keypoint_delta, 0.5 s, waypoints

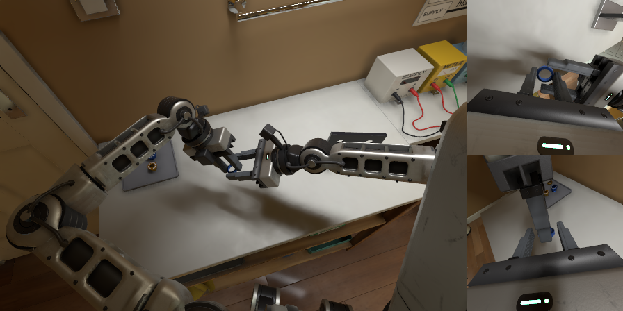R -20 563 329, -84 51 19, 21 -1 98, 47. L -29 566 331, 49 86 -11, 84 -50 -19, 32. Base. Camera 690, -3 84 54, 100 4 0

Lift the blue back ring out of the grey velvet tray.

R496504501509497546489498455 L501500500510495497488508502 B500500500
